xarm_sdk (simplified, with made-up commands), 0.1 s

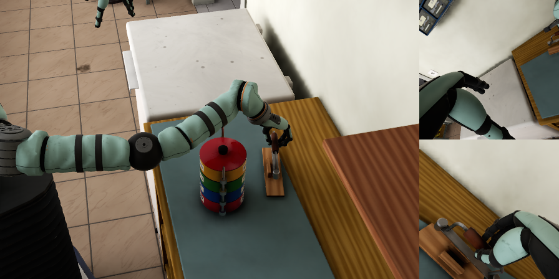R 708 -451 136, 0 0 -100, 82 -57 0, 12, tips 15 27 105, 19 53 103, 3 52 103. L 459 -67 426, 0 0 -100, -100 0 0, 81, tips 13 10 103, 18 -89 104, 3 -90 105. Base. Camera -45 -1180 1141, 42 58 -69, 81 -59 0
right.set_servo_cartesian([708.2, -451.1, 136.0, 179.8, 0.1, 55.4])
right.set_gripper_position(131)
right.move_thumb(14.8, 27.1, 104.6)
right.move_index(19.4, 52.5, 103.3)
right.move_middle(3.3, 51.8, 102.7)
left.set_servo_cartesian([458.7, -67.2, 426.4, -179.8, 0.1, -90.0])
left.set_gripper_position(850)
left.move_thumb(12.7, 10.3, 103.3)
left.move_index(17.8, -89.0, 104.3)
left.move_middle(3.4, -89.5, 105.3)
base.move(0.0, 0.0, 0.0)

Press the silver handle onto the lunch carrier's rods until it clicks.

right.set_servo_cartesian([704.6, -453.7, 142.8, 179.8, 0.1, 55.3])
right.set_gripper_position(0)
right.move_thumb(16.2, 46.5, 97.0)
right.move_index(18.3, 43.2, 99.7)
right.move_middle(3.7, 42.8, 98.5)
left.set_servo_cartesian([458.6, -67.0, 426.6, -179.8, 0.0, -90.0])
base.move(0.1, 0.0, 0.0)
